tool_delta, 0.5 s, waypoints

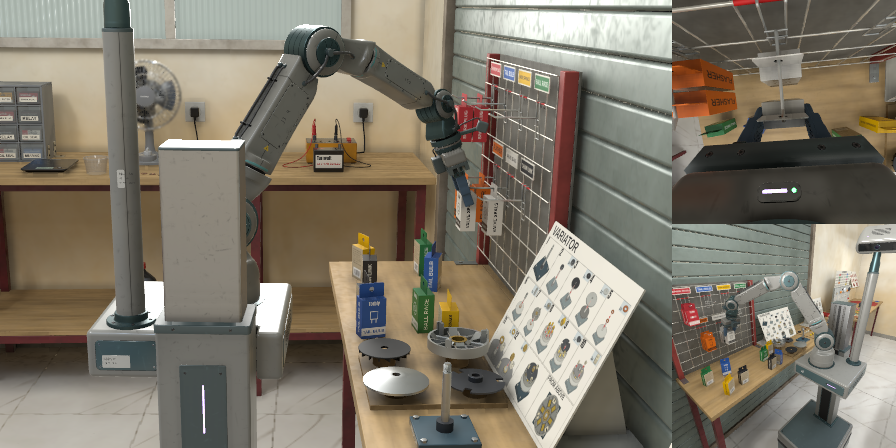R 302 426 1967, 35 94 2, 6 0 -100, 53. Base. Camera 674, 0 24 97, 100 -1 0

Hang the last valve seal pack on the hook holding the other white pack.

R519499516500501500497 B500500500
